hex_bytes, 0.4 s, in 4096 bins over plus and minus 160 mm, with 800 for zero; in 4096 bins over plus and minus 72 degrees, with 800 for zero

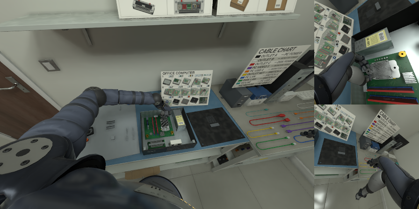R 513 354 107, 0 100 0, 37 0 93, 96, tips 15 -12 123, 21 106 124, 4 106 125, -13 107 122, -28 104 102. L 51 663 442, -19 98 -10, -85 -22 -47, 19, tips 17 -29 125, 23 -64 125, 6 -63 125, -11 -43 56, -22 -42 51. Base. Camera 728, 0 76 65, 100 0 0

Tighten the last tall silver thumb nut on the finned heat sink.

80080080080080080000080080080080080080080080080080080080080080080080080880489E8AE3B2C738008008007FF80C7FF8007F27FF80380E8157FA800812800800800
